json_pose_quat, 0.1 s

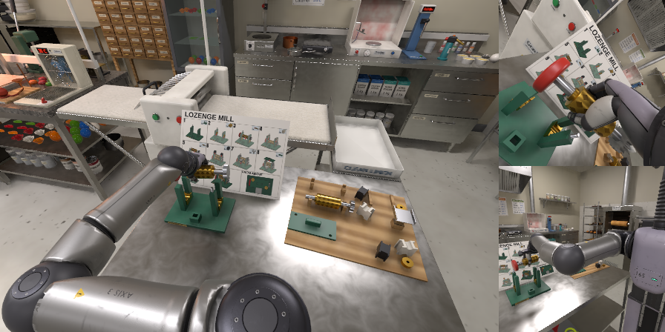R 339 -563 185, -1 -17 -99, 7 -98 17, 16, tips 14 24 103, 19 54 104, 3 51 104, -10 54 102. Base. Head -78 40. Camera 70 -87 665, 16 -75 -65, -98 -21 0
{"arm": {"position": [0.339, -0.563, 0.185], "rotation": [0.083, 0.996, 0.035, -0.010], "gripper": 0.016, "thumb": [0.014, 0.024, 0.103], "index": [0.019, 0.054, 0.104], "middle": [0.003, 0.051, 0.104], "ring": [-0.010, 0.054, 0.102]}, "base": [0.000, 0.000, 0.000], "head": [-1.360, 0.699]}

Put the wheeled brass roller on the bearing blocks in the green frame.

{"arm": {"position": [0.369, -0.579, 0.164], "rotation": [0.084, 0.995, 0.043, -0.010], "gripper": 0.001, "thumb": [0.019, 0.059, 0.086], "index": [0.017, 0.031, 0.095], "middle": [0.003, 0.043, 0.100], "ring": [-0.010, 0.049, 0.100]}}
